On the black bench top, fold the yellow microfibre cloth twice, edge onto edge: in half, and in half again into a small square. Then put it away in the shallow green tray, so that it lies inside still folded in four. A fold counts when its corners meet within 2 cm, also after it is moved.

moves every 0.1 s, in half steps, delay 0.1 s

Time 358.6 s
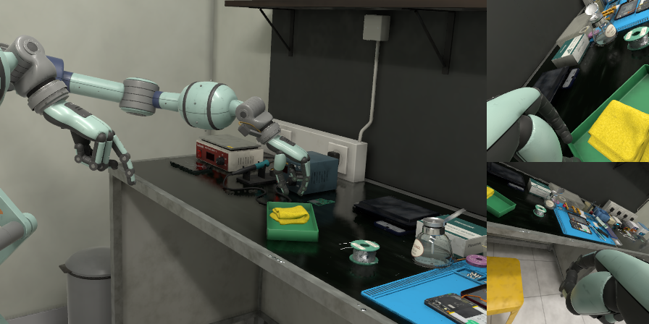C514 R438568490500600500599500488000t533578594i529609621m505540564r490538559e364529425 L535599600507600498402507518010t515471624i515435625m506456574r490460566e431550641

L502504484500464504500
L503504486502464504500
L502502484502466504500
L499502487502470504500
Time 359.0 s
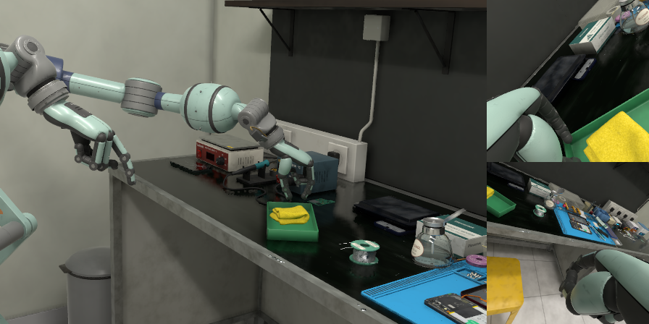C514 R438568490500600500599500488000t533578594i529609621m505540564r490538559e364529425 L537600597504600500400504492010t515471624i515435625m506456574r490460566e434549631

L496502491502478504500
L494500496501484502500
hold
hold
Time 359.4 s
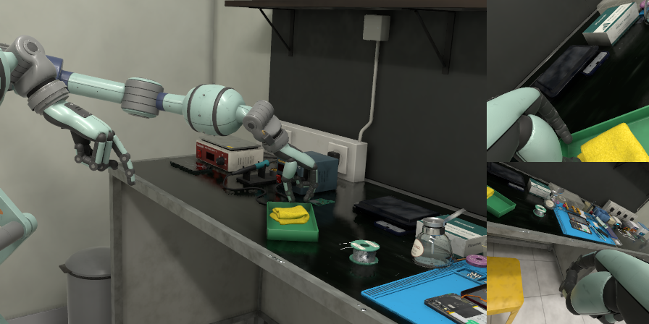C514 R438568490500600500599500488000t533578594i529609621m505540564r490538559e364529425 L537601595502600501403502477010t515471624i515435625m506456574r490460566e435549625

hold
L492500501
L491506499
L489512500
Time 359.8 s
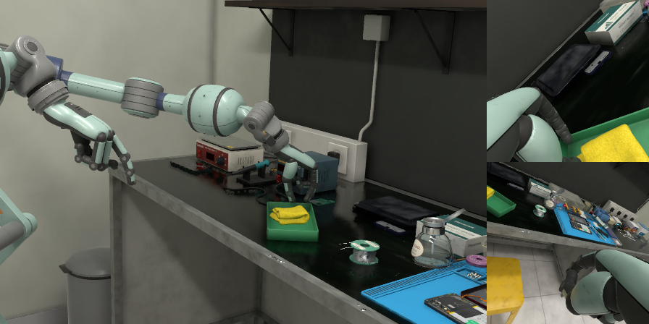C514 R438568490500600500599500488000t533578594i529609621m505540564r490538559e364529425 L538602595502600501403502477010t515471624i515435625m506456574r490460566e435549624

L490516502
L491518504
L490518502498500501500
L490514502
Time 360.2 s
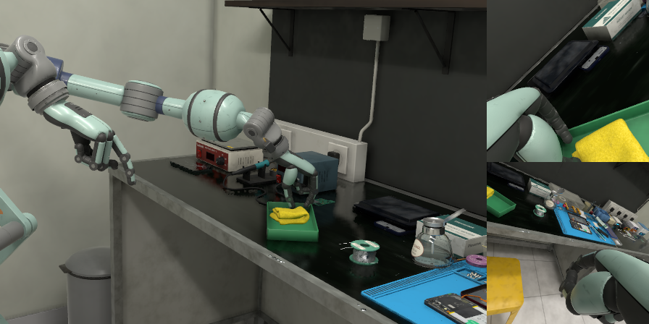C514 R438568490500600500599500488000t533578594i529609621m505540564r490538559e364529425 L538606595501600500403501477010t515471624i515435625m506456574r490460566e434551623

L489508500500500500500
hold
L487500501i499500501
hold
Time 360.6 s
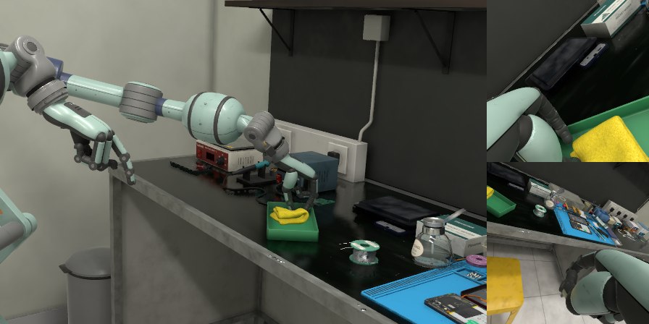C514 R438568490500600500599500488000t533578594i529609621m505540564r490538559e364529425 L538607595501600500403501477010t515471624i515435625m506457574r490460566e434551622

hold
L488500503500498500500t500499500i500502500
L488500503500496500500t501496500i501505500
Li501506500
L486498502t501496500i501506500
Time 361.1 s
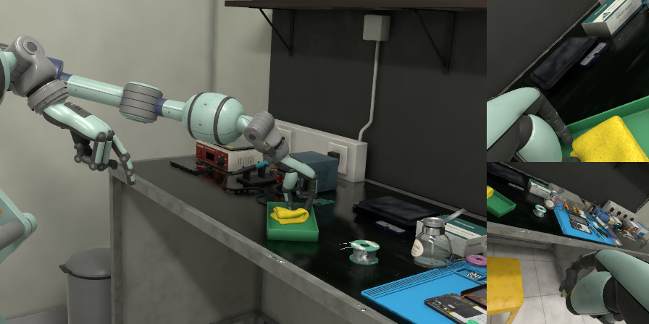C514 R438568490500600500599500488000t533578594i529609621m505540564r490538559e364529425 L538608595501600500403501475007t515469624i516439626m506457574r490460566e435551622

Lt500496500i500506500
Lt500496500i500506500
L486500502t500496500i501506499
Lt500496500i501507498
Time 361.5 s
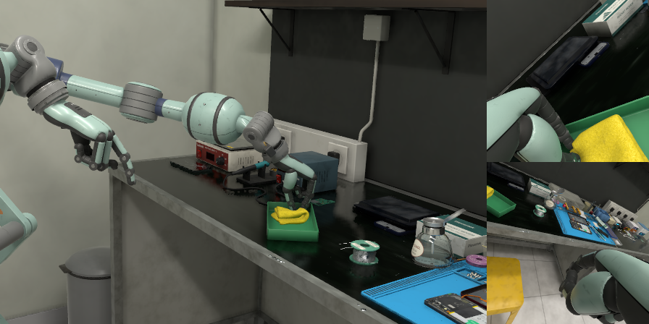C514 R438568490500600500599500488000t533578594i529609621m505540564r490538559e364529425 L537608595501600500403501475000t515465624i516445626m506457574r490460566e434551623

Lt500496500i501506498
L490498502t500495500i501505499
Lt500496500
L489496500t500499499
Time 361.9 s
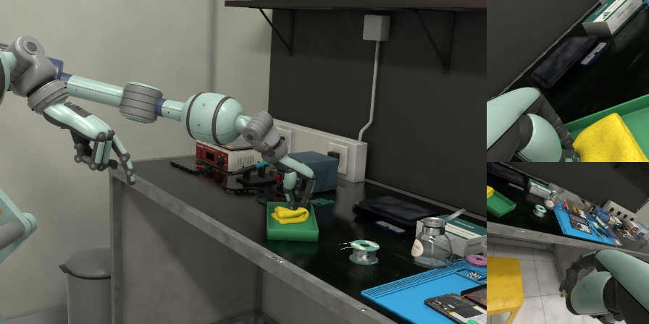C514 R438568490500600500599500488000t533578594i529609621m505540564r490538559e364529425 L537607595501600500403501475000t515463625i517447626m506457574r490460566e434551623

L489494500t500494498
L490492502t500489497i501509497m500500498r500500498
L492486501t501484495i502513495m500500497r500500497
L494482500m500500497r500500497
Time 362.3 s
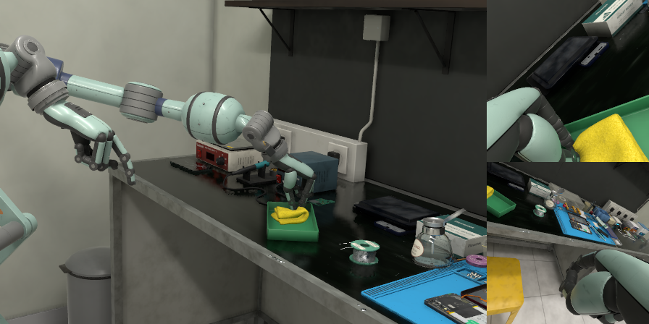C514 R438568490500600500599500488000t533578594i529609621m505540564r490538559e364529425 L537607595501600501403501475000t515462625i516448626m506456573r490460565e434551623

L496480500500502496500m500500497r500500497
L496480500501504493500m500500497r500500497e505488474
L498482501501506491500m500500497r500500497
L500478500502506490500m500500497r500500497
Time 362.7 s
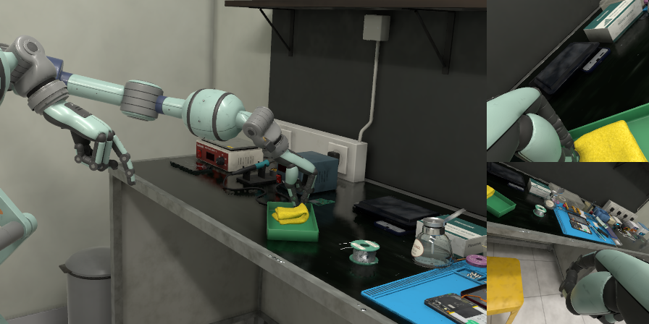C514 R438568490500600500599500488000t533578594i529609621m505540564r490538559e364529425 L538604594504600501403504477000t515462625i516448626m506456569r490460561e435549625

L499480498502506490500m500500497r500499497
L501482497502506488500m500500497r500499497
L504484498502506488500m500500497
L504486498502506488500r500499498
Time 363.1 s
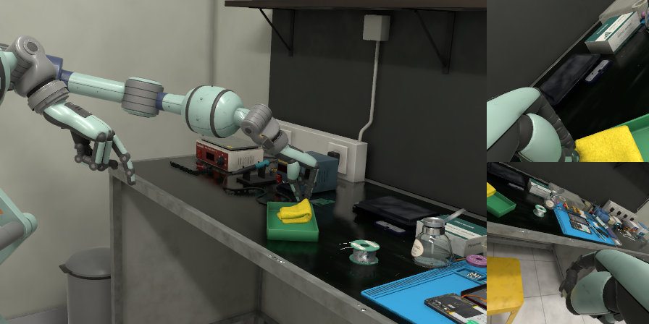C514 R438568490500600500599500488000t533578594i529609621m505540564r490538559e364529425 L541600594512599502403512481000t515462625i516448626m506456565r490459557e434548627

L501488497502504488500m500499498
L499490498r500498499
hold
L494494500499500498500
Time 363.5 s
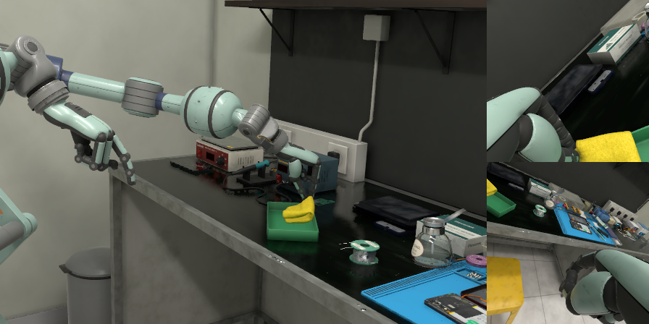C514 R438568490500600500599500488000t533578594i529609621m505540564r490538559e364529425 L543598593518598503403518484000t515461625i516447626m506455563r490457555e434548628

L492498501
hold
hold
L494498500501502497500
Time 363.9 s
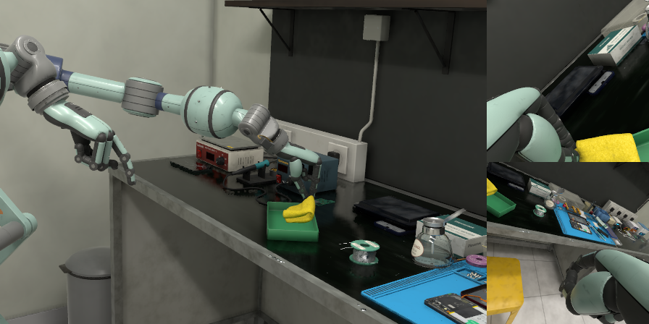C514 R438568490500600500599500488000t533578594i529609621m505540564r490538559e364529425 L543598593519598503403519483000t515461625i516447626m506455563r490456555e434549628

L498498501502502495500
L502498499501504491500
L504496498500504489500
L506496500502504488500
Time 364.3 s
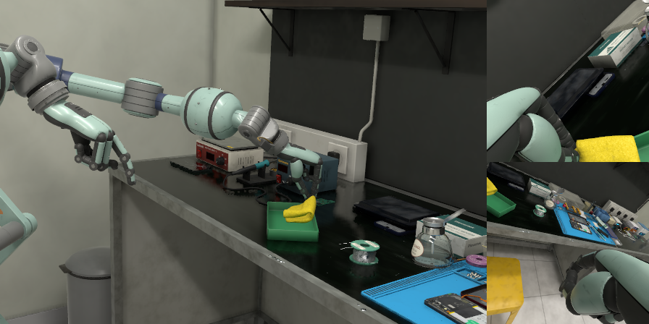C514 R438568490500600500599500488000t533578594i529609621m505540564r490538559e364529425 L544599593523597503404523486000t515461625i516447626m506455563r490456555e434550628

L506498498502504488500
L503500497502504488500
L504500500500504489500
L504500500501504491500
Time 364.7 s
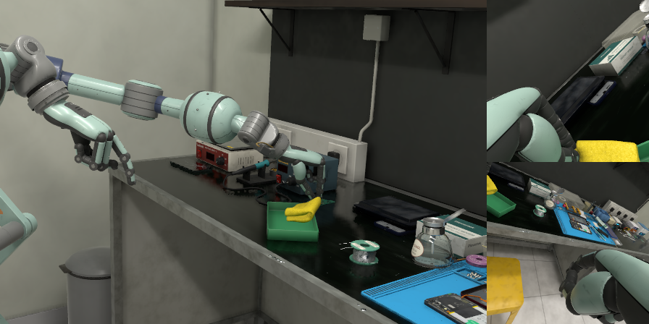C514 R438568490500600500599500488000t533578594i529609621m505540564r490538559e364529425 L548599592531595504406531489000t515461625i516447626m506455563r490456555e434551628

L502500499501504491500
L499500498501502493500
L498498501500502496500
hold
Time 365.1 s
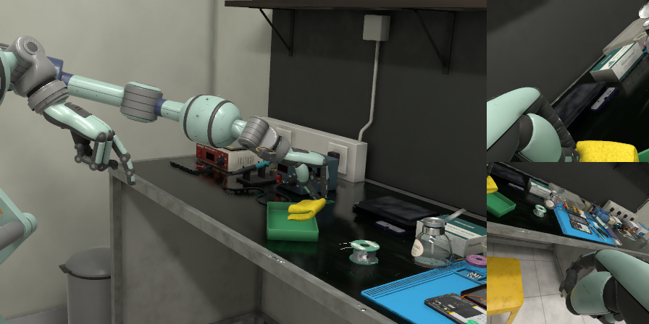C514 R438568490500600500599500488000t533578594i529609621m505540564r490538559e364529425 L550599592536593504407536491000t515461625i516447626m506455563r490456555e434552626

L492496501499500498500
L490498502
hold
hold
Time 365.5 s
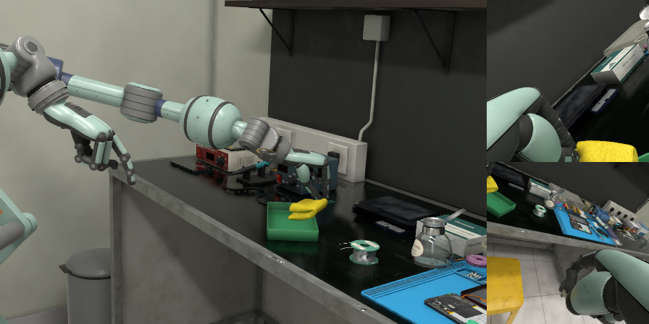C514 R438568490500600500599500488000t533578594i529609621m505540564r490538559e364529425 L551599592537593504408537491000t515461625i516447626m506455563r490456555e434552626

L487496501501500502500
L485498500500500504500
L484498498499500507500
L482500499499500507500
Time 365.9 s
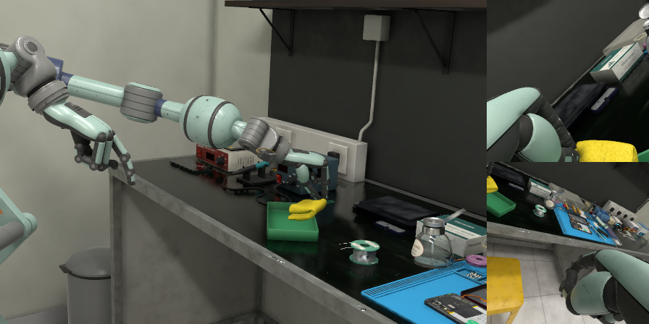C514 R438568490500600500599500488000t533578594i529609621m505540564r490538559e364529425 L550599592535594503407535491000t515461625i516447626m506455563r490456555e434552626

L480500499499500509500
L478500500499500509500
L480500498499500509500
L480502498499500509500
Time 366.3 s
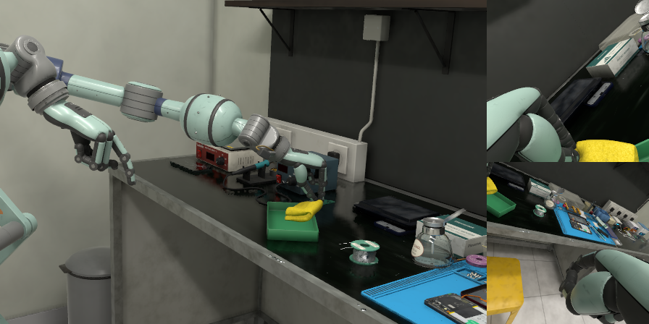C514 R438568490500600500599500488000t533578594i529609621m505540564r490538559e364529425 L547600592529596503405529491000t515461625i516447626m506455563r490456555e434551627

L480502499499502509500
L480502499499502509500
L483504501499502509500
L482504499499502507500
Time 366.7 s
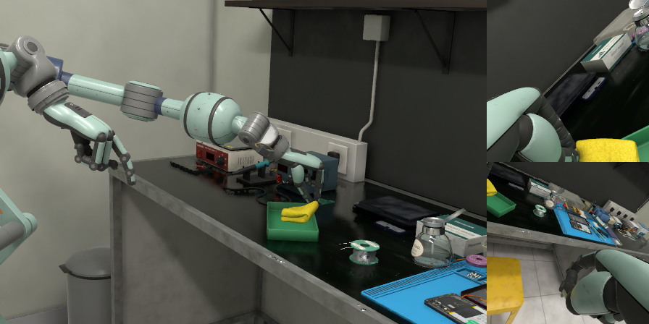C514 R438568490500600500599500488000t533578594i529609621m505540564r490538559e364529425 L545601591523597502403523491000t515461625i516447626m506455563r490456555e434551627

L482504499499502507500
L481506501499500509500
L483506501499500509500
L483504501499502507500
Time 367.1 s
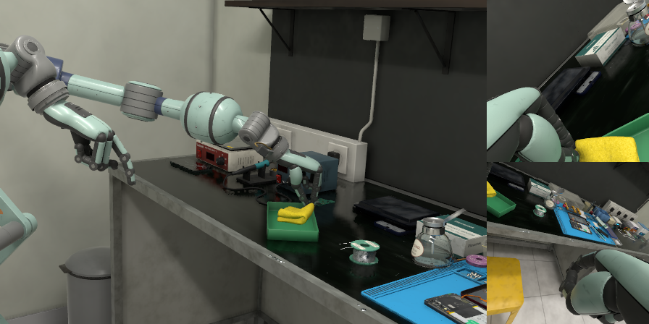C514 R438568490500600500599500488000t533578594i529609621m505540564r490538559e364529425 L543603591517599502402517492000t515461625i516447626m506455563r490456555e434551626

L482504499500502504500
L481506501500502504500
L483504501500502504500
L487502501500502504500
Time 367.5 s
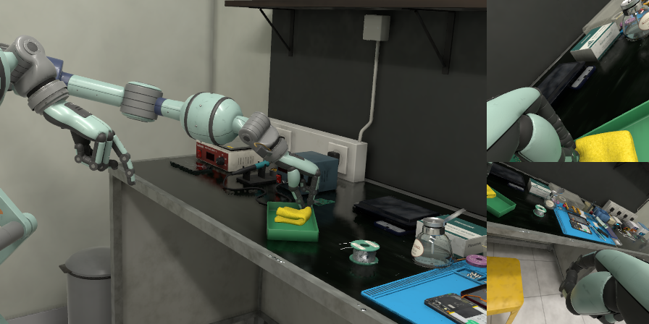C514 R438568490500600500599500488000t533578594i529609621m505540564r490538559e364529425 L541605591513599501401513493000t515461625i516447626m506455563r490456555e434552627

L489498500
hold
hold
hold
